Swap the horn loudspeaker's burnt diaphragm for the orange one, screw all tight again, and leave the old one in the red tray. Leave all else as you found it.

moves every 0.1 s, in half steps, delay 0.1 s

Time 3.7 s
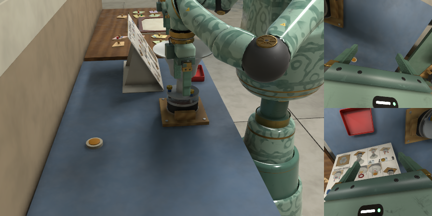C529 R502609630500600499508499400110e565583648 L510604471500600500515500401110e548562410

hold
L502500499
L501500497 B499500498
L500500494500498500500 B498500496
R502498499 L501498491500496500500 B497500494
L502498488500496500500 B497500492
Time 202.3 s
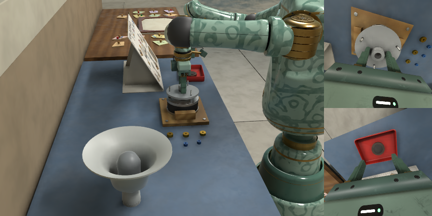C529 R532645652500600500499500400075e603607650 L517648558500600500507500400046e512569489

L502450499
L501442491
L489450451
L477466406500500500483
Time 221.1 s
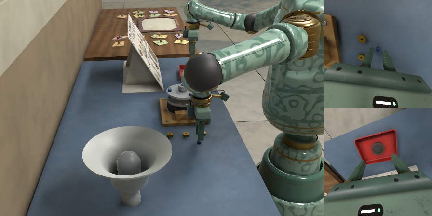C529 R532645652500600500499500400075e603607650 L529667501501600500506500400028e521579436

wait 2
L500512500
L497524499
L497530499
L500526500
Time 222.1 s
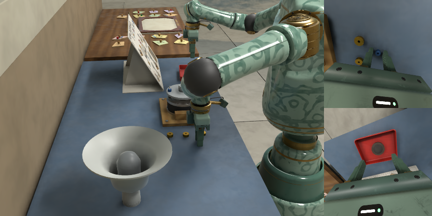C529 R532645652500600500499500400075e603607650 L529673501501600500506500400028e521583437

hold
hold
L500498500
hold
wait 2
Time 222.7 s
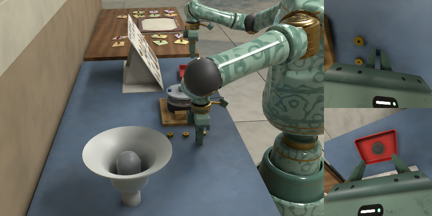C529 R532645652500600500499500400075e603607650 L529673501501600500506500400014e521583437

L500484500
L500466500
L502448499
L503434501
L500414506
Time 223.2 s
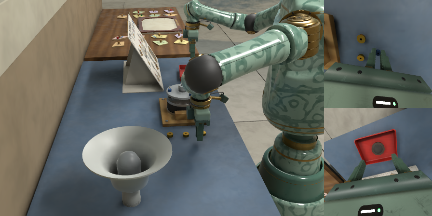C529 R532645652500600500499500400075e603607650 L529665501500600501506501400014e521577435

L501398513
L500390526
L498392544
L496418571
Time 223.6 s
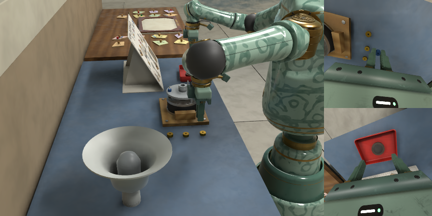C529 R532645652500600500499500400075e603607650 L528644505500600501506501400014e520565437

L493448595
L492476615
L491490622
L491498624
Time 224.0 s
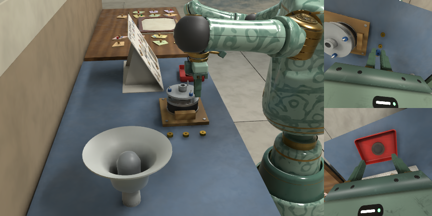C529 R532645652500600500499500400075e603607650 L527635525500600499506499400014e513559460

L491500624
L491500622
L489500623
L489508618
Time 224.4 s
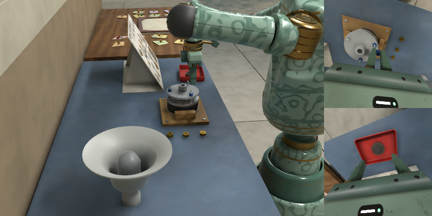C529 R532645652500600500499500400075e603607650 L524635550500600499506499400014e512559485

L491520607
L494528571
L497532536
L498522512
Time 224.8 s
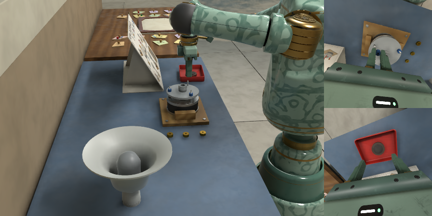C529 R532645652500600500499500400075e603607650 L523639569500600499506499400014e515565500

hold
hold
hold
hold
hold
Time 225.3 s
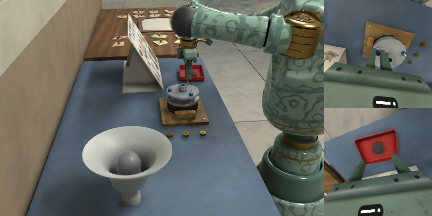C529 R532645652500600500499500400075e603607650 L523641570500600500506500400014e515565500

hold
L500504500
L499510498
L499516498
L501516497
L502510499
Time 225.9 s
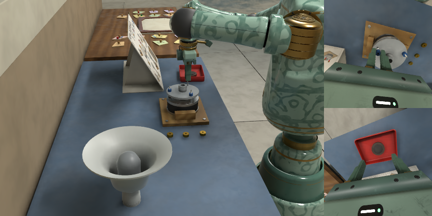C529 R532645652500600500499500400075e603607650 L523644570500600500506500400014e515567500

hold
hold
hold
L500508500
L500518500
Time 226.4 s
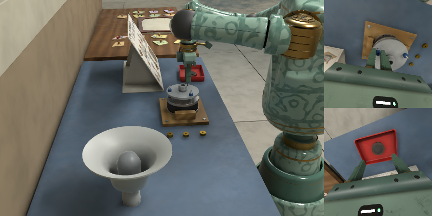C529 R532645652500600500499500400075e603607650 L523645570500600500506500400014e515568501

L501522497
L501520497
L500512500
L500504500
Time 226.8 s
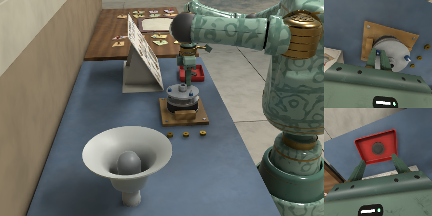C529 R532645652500600500499500400075e603607650 L523649570500600500506500400014e515571501

hold
hold
L500500500500500500514
hold
hold
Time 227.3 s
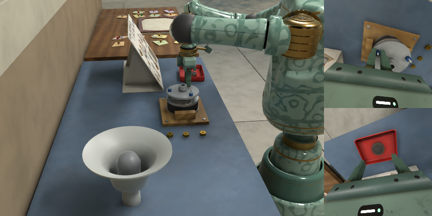C529 R532645652500600500499500400075e603607650 L523649570500600500506500400028e515571501

hold
L502490499
L502472499
L499454492
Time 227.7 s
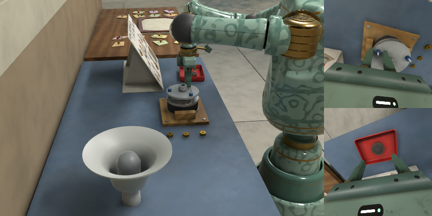C529 R532645652500600500499500400075e603607650 L523647570500600500506500400028e515569501

L494440481500498500500
L486444454500496500506
L473462416500492500500
L463482386500492500500
